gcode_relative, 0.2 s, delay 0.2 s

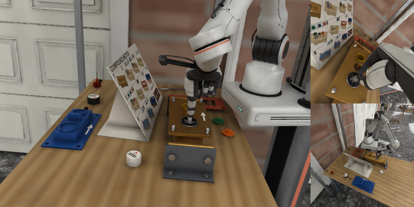R 411 215 152, -3 -9 -100, -25 -96 10, 0, tips 21 57 177, 24 79 178, 9 65 89, -15 61 79, -31 60 72. Base. Camera 647 993 516, -13 -91 -40, -99 12 6

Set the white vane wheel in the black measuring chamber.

G91 G1 X0.1 Y0.1 Z-4.6
